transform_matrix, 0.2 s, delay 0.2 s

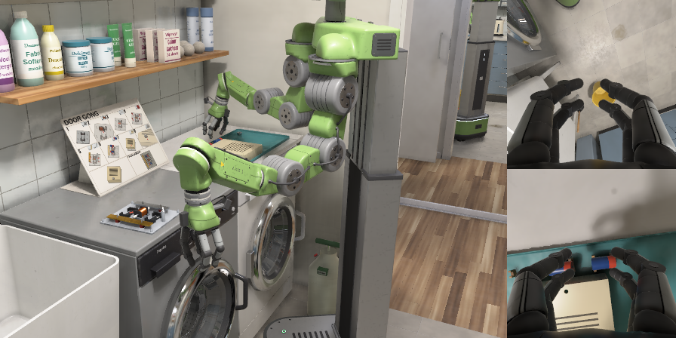R 392 -695 926, 25 -21 -95, -64 -77 1, 58, tips 18 -37 146, 18 37 147, -18 37 147, -18 -36 147. L 450 512 950, -5 6 -100, -55 83 8, 24, tips 18 20 147, 18 -20 147, -18 -20 146, -18 20 146. Base. Camera 443 1611 1573, -10 -94 -34, -99 10 0
right matrix: 0.732 -0.635 0.245 0.392 -0.600 -0.772 -0.210 -0.695 0.323 0.007 -0.946 0.926; gripper: 0.058; thumb: 0.018 -0.037 0.146; index: 0.018 0.037 0.147; middle: -0.018 0.037 0.147; ring: -0.018 -0.036 0.147
left matrix: -0.833 -0.552 -0.046 0.450 -0.553 0.830 0.064 0.512 0.003 0.079 -0.997 0.950; gripper: 0.024; thumb: 0.018 0.020 0.147; index: 0.018 -0.020 0.147; middle: -0.018 -0.020 0.146; ring: -0.018 0.020 0.146
base: 0.000 0.000 0.000

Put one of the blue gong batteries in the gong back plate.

right matrix: 0.789 -0.545 0.284 0.384 -0.511 -0.839 -0.189 -0.721 0.341 0.004 -0.940 0.925; ring: -0.018 -0.037 0.147
left matrix: -0.833 -0.552 -0.046 0.450 -0.553 0.830 0.065 0.512 0.003 0.080 -0.997 0.950; gripper: 0.023; middle: -0.018 -0.020 0.147; ring: -0.018 0.020 0.147
